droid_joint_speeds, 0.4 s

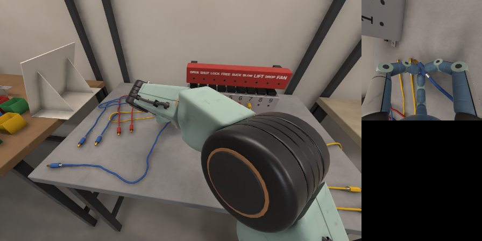R joints -43 29 71 -52 61 -94, 586 327 893, 58 -23 -78, -72 29 -63, 13, tips 0 -13 130, 14 6 132, -14 6 132. Torso joints 66. Base. Camera 92 222 1318, 75 11 -66, 14 -99 0

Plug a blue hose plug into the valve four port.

[-0.02, 0.07, -0.19, 0.02, 0.25, 0.09, 1.00, 0.000, 0.005, -0.002, -0.010, -0.003, -0.008, 0.010, -0.004, -0.008, 0.000, 0.000, 0.000, 0.000]
